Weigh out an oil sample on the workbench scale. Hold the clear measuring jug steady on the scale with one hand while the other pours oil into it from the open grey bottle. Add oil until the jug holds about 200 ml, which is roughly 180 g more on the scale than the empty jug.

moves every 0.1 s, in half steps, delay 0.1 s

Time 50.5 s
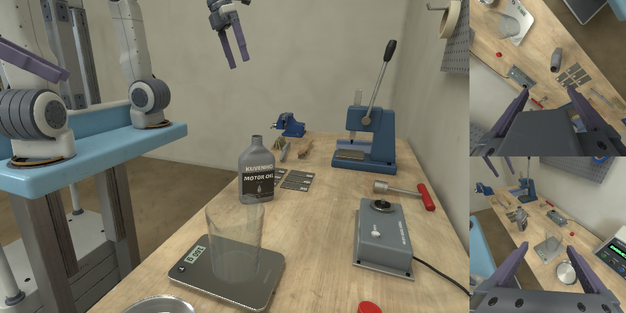C520 R435506354577554534541499409080e391444400 L502503451531595490460523589080e413445481

hold
R504502501500500502500 L501508496496496501500
R510506499 L500520488490488503500
R518514499501498506500 L501538476481478503500
R527522498501496510500 L503554464473468506500
R535528497500496514500 L503570450464456511500
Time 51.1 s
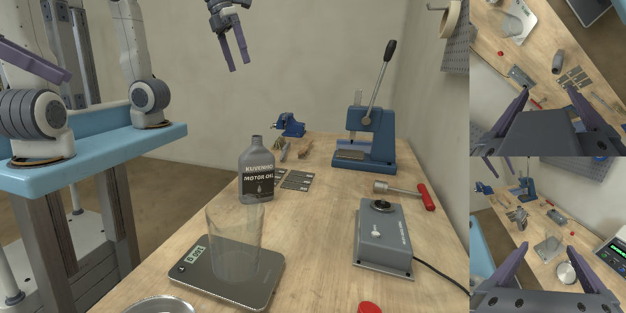C520 R436507354576555534542499409080e390444400 L502505450530594487455526585080e413445481

R543534496500496516500 L505582440458446514500
R549538495502496516500 L504592432453436517500
R553544496501496518500 L505598426450430521500
R557546496501496520500 L505600424450424525500
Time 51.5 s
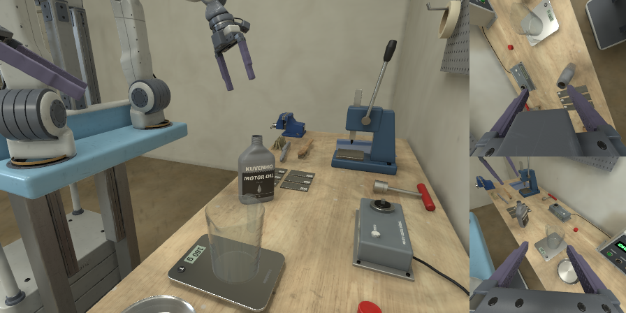C520 R443512353570561537544503410080e389444396 L503518440529592475432539562080e417444480

R557548496499498520500 L505600424451420529500
R559548496497498520500 L503596426453418530500
R559548496497498520500 L500594429457416530500
R559546496497498520500 L497592435463414529500
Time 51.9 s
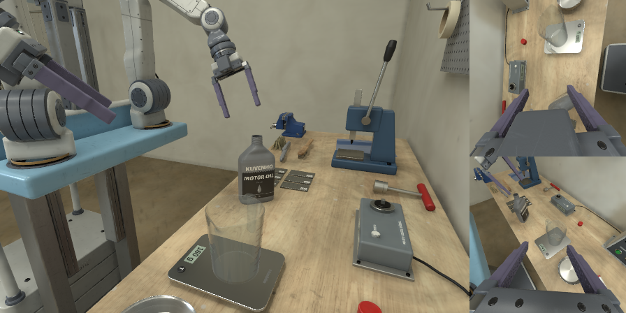C520 R452520352562569538545509411080e391444390 L504534428529588463408537515080e426444477

R559546496497500518500 L496590441467412530500
R559546496495500518500 L491588448472410528500
R559548496495502518460 L486584456474408525500
R557544498494502515500 L481578465479410521500
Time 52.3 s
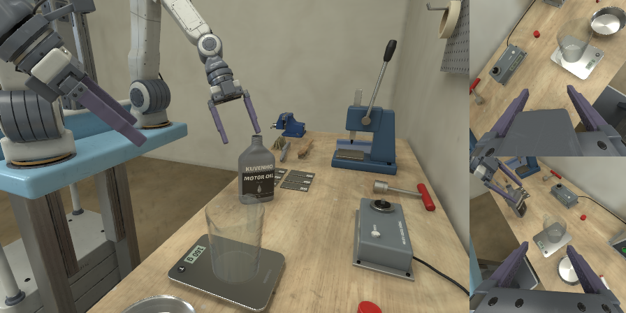C520 R462528352553576538545513411080e395444383 L503550417534586461409519462080e437444470

R553542498494502513500 L477568476484416516500
R551538497494502513500 L475562488488418510500
R553540498494502513500 L471560502491416505500
R557544498494502513500 L468564513494410501500
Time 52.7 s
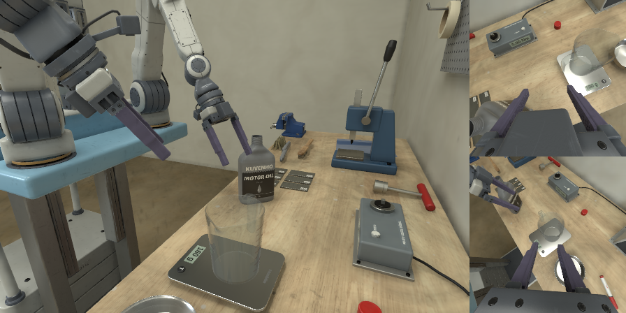C520 R471535351547581535543514411040e401446378 L500562413542586471438504422080e444447460

R559546498492502513500 L467564532497406492500
R559548498492504513500 L471560546503406482500
R557548498490504513500 L475552563508408471500
R557550498490504513500 L481544576512412459500
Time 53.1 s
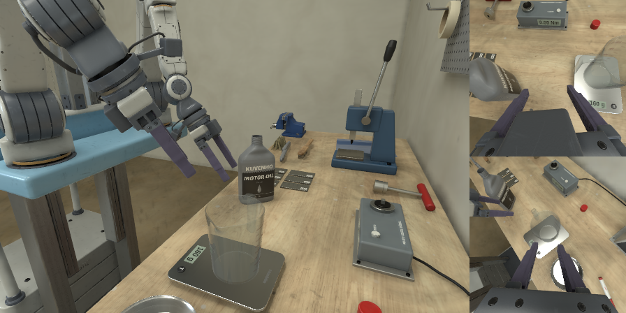C520 R481542351540586531541514410040e410448373 L495572416554584495485503401080e446452445

R557552500490504513500 L488534585518420448500
R555552500488504512500 L493526590521430438500
R550550503488504510500 L499516587522444434500
R544546502489502508500 L503508579522458432500
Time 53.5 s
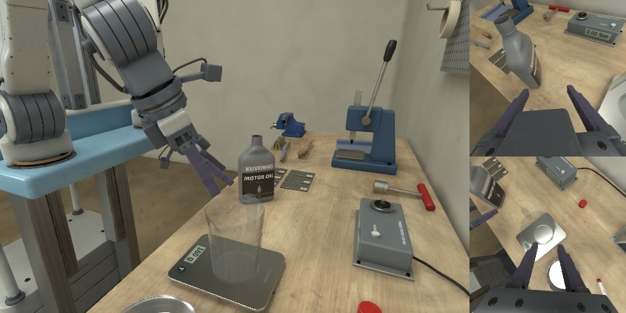C520 R490551351534591525538512408040e419452370 L493579429568567531534509406080e445464424

R538542504491502509500 L507504566521472438500
R530536502493502507500 L507502551520482446500
R522528503495502507500 L507502537516490458500
R516518502495502503500 L504500527513494469500
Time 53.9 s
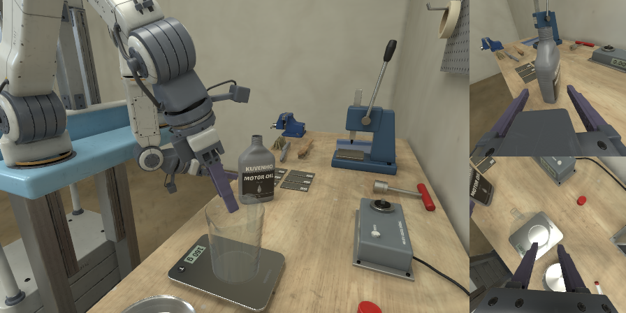C520 R497558351529594520536509407040e427456369 L494580441578535552554503416080e444484407

L504500517509496481500
R504504501 L501500508
hold
hold
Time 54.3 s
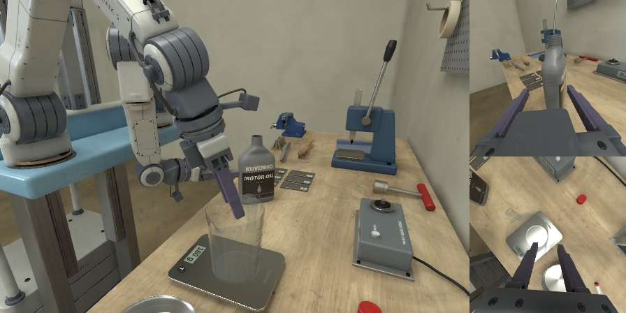C520 R499561351528594518535507407040e430457369 L494580445580521556557500418080e445494402

hold
R504510503 L515504506500508502500
R507522505 L532506515500514500500
R513538508 L559510527500524500500
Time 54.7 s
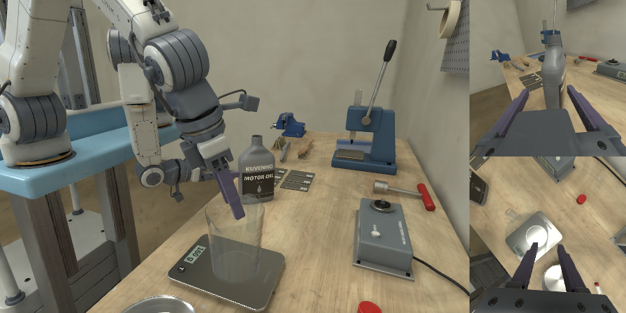C520 R499561351528594518535507407040e430457369 L495581445581521554556500417080e445494402

R517550511 L576514531500532500500
R519558511 L588518533500538500500
R519560511 L591520529500538500500
R517554511 L584520522500534502500
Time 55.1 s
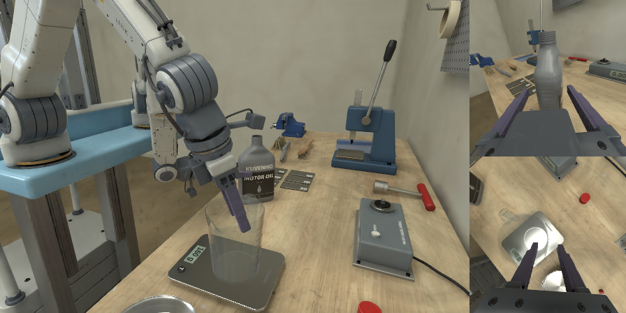C520 R502570353528594518535507407040e434461368 L508583450590520540540500409080e457499404

R513544508 L571516514498528502500
R509532505 L553512510498522500500
R506522503 L536508505498516500500
R504512503 L520504503
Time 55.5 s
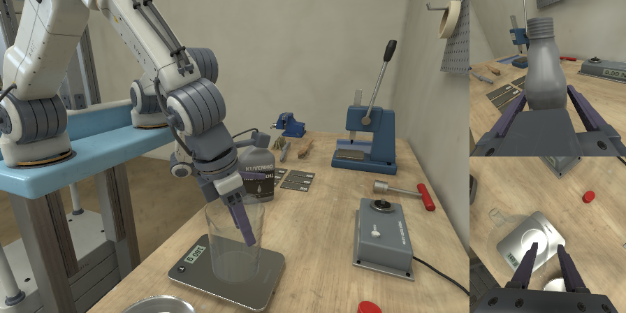C520 R504577354528594518535507407040e439465366 L519586453594521525526500403080e476504412

hold
hold
R500500500500500500467 L502500500500500500460
L500500500500500500460
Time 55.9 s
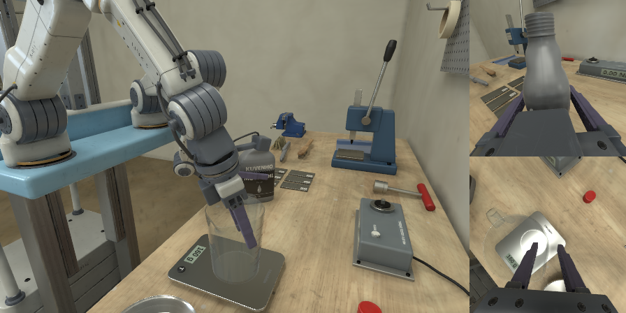C520 R504578354528594518535507407039e440466366 L521586453595521523523500403075e480506415

R500500500 L500500500500500500460
L500500500500500500490
R500500500500500500497 L500500500500500500490
L500500500500500500490
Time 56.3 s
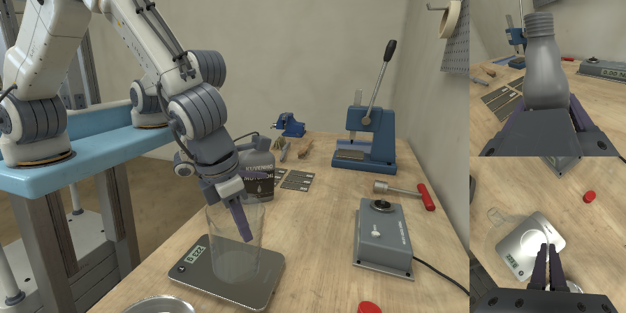C520 R504578354528594518535507407005e440466366 L521586453595521523523500403057e480506415

hold
R500500500500500500508
hold
hold
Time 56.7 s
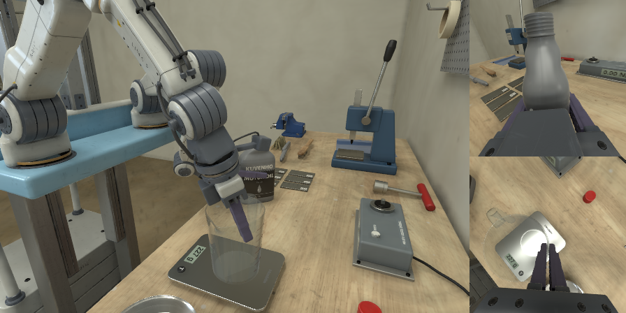C520 R504578354528594518535507407004e440466366 L521586453595521523523500403057e480506415

hold
hold
L502486498
L503468494502502500500
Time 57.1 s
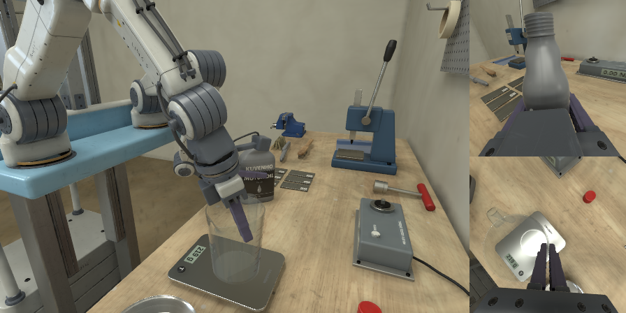C520 R504578354528594518535507407005e440466366 L521586453595521523523500403057e480506415

L507444483506504501500
L511424467510504501500
L519416442516506500500
L528416417524510501500
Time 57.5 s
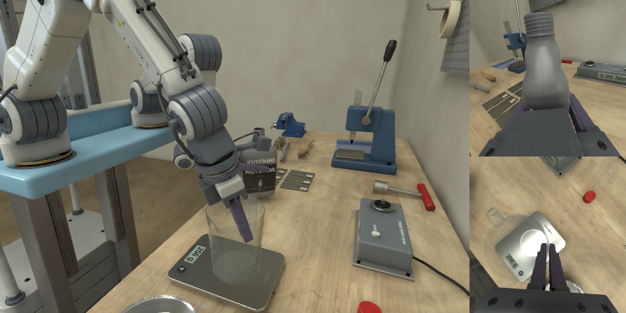C520 R504578354528594518535507407005e440466366 L522578450595522522522504402057e478497417

L533426396530514504500
L535436386536516505500
L525448382538520504500
L514458387540522504500
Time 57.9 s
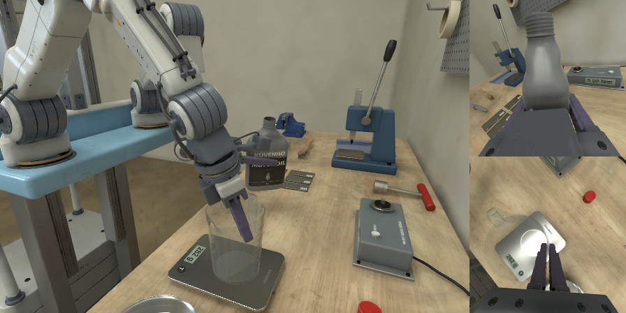C520 R504578354528594518535507407005e440466366 L527566433596521519515521403057e468481420

L499468399542524502500
L487472407542524502500
L475480420542526500500
L468482427541526498500
